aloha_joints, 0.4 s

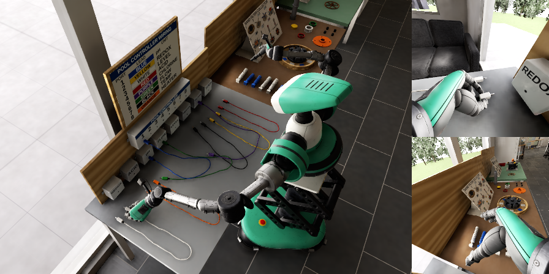R joints 149 86 -111 133 -128 103 -42, 494 -400 263, 70 1 -71, 1 -100 0, 96, tips 15 -12 123, 21 106 124, 4 106 125, -13 107 122, -28 104 102. L joints 114 77 -123 76 -139 43 -43, 607 655 12, 65 1 -76, 2 -100 0, 3, tips 17 -33 123, 16 -59 123, 6 -44 72, -10 -40 64, -21 -39 57. Torso joints 159. Base. Camera -14 975 1353, 32 -52 -79, -85 -53 0
[1.986, 1.350, -2.143, 1.327, -2.432, 0.757, -0.750, 0.04, 0.017, -0.033, 0.123, 0.016, -0.059, 0.123, 0.006, -0.044, 0.072, -0.010, -0.040, 0.064, -0.021, -0.039, 0.057, 2.602, 1.508, -1.937, 2.313, -2.239, 1.795, -0.727, 1.00, 0.015, -0.012, 0.123, 0.021, 0.106, 0.124, 0.004, 0.106, 0.125, -0.013, 0.107, 0.122, -0.028, 0.104, 0.102, 0.159, 0.000, 0.000, 0.000]

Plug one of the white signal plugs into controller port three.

[1.995, 1.309, -2.141, 1.280, -2.324, 0.812, -0.884, 0.12, 0.015, -0.028, 0.124, 0.015, -0.065, 0.125, 0.006, -0.044, 0.070, -0.010, -0.040, 0.062, -0.021, -0.040, 0.057, 2.603, 1.504, -1.937, 2.312, -2.237, 1.797, -0.726, 1.00, 0.015, -0.012, 0.123, 0.021, 0.106, 0.124, 0.004, 0.106, 0.125, -0.013, 0.107, 0.122, -0.028, 0.104, 0.102, 0.159, 0.000, 0.000, 0.001]
